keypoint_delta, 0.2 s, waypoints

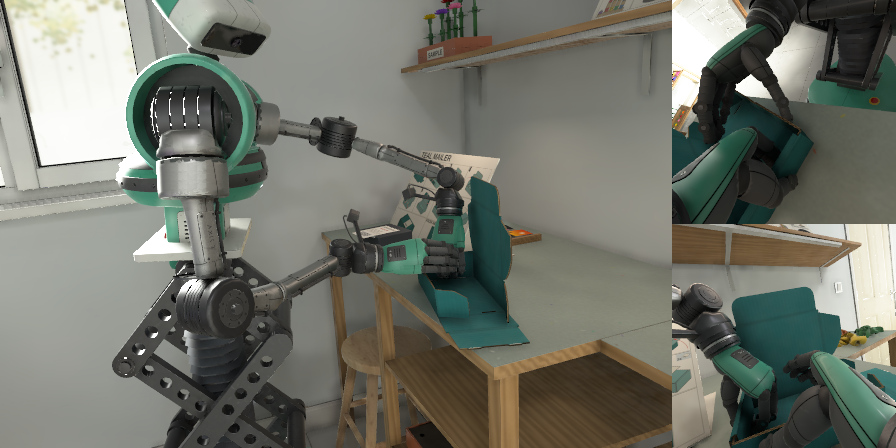R 190 345 1046, 67 49 56, 74 -40 -54, 92, tips 14 -8 123, 21 98 125, 4 98 126, -12 99 121, -28 98 105. L 221 401 1111, 10 96 25, 38 -27 88, 2, tips 20 -37 124, 18 -56 123, 4 -52 122, -13 -54 122, -28 -56 109. Base. Camera 422, -2 23 97, 100 9 0

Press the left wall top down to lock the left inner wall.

R508502502510495493491506507t501503501i500500501m500500500r500500500l500501500 L499515499496499500500497508t501464480i502515494m501504498l500500500 B500500500
